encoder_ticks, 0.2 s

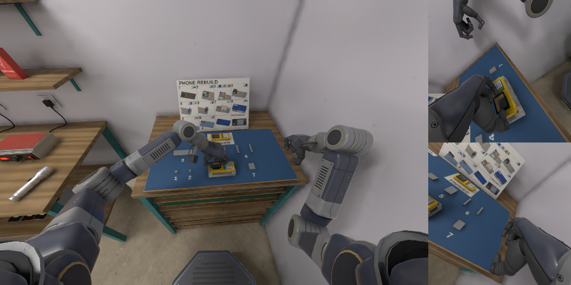R joints 31 32 -7 112 21 -109 -14, 469 -316 146, 0 1 -100, 100 6 0, 25, tips 16 19 107, 16 75 107, 6 43 74, -10 40 66, -21 39 59. L joints 23 61 -72 79 80 -70 -40, 487 -19 63, 0 0 -100, -7 100 0, 23, tips 17 -20 107, 17 -72 107, 7 -45 65, -10 -41 58, -22 -41 52. Torso joints 564. Base. Camera 114 -2 606, 69 -1 -72, -2 -100 0
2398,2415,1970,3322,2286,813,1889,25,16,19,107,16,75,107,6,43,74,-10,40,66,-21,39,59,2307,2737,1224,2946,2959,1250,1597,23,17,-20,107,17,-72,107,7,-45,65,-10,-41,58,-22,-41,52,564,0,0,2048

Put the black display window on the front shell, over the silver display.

2398,2415,1970,3322,2286,813,1889,25,16,19,107,16,75,107,6,43,75,-10,40,66,-21,39,60,2301,2735,1226,2930,2968,1246,1568,8,16,-23,106,17,-67,106,7,-44,65,-10,-42,58,-21,-40,53,564,0,0,2048
